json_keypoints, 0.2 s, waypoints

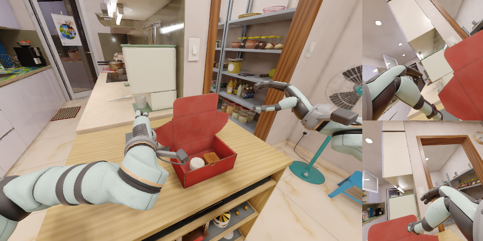R 577 -238 311, 48 85 -20, 77 -30 56, 59, tips 13 4 105, 18 75 106, 3 75 105. L 575 68 212, 79 -3 -61, -58 -35 -74, 81, tips 13 11 103, 18 -89 104, 3 -90 105. Base. Camera 234 -6 433, 87 -5 -49, -5 -100 1
{"right": {"points": [518.7, -340.0, 335.6, 546.5, -225.9, 289.1, 607.0, -249.8, 333.5], "thumb": [12.6, 3.6, 104.6], "index": [17.7, 74.9, 105.6], "middle": [3.4, 75.2, 105.3]}, "left": {"points": [479.6, 71.6, 285.1, 545.7, 50.6, 175.0, 603.8, 86.1, 249.1], "thumb": [12.6, 10.8, 103.1], "index": [17.9, -89.3, 104.0], "middle": [3.5, -89.8, 105.2]}, "base": [0.0, 0.0, 0.000]}

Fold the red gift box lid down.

{"right": {"points": [557.5, -309.6, 341.4, 587.0, -195.8, 295.4, 643.2, -217.0, 346.1], "thumb": [12.7, 3.9, 104.6], "index": [17.7, 75.1, 105.5], "middle": [3.4, 75.6, 105.3]}, "left": {"points": [495.7, 89.9, 267.9, 577.9, 79.4, 167.6, 621.8, 116.4, 250.3], "thumb": [12.7, 10.9, 103.4], "index": [17.9, -89.5, 104.0], "middle": [3.5, -90.0, 105.2]}, "base": [0.1, -0.2, 0.000]}
